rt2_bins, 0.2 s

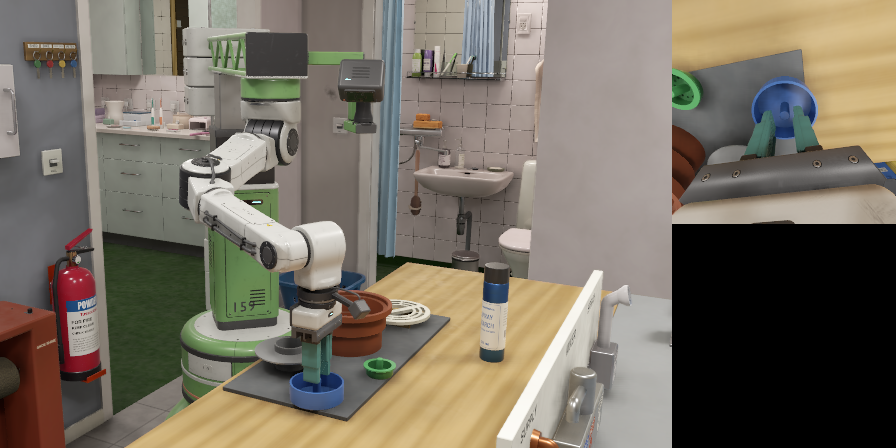R 932 -48 60, 0 0 -100, 73 -68 0, 28. Base. Camera 2078 -364 591, -93 28 -22, 29 96 1

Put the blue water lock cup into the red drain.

0 128 128 118 128 128 128 229 128 128 128
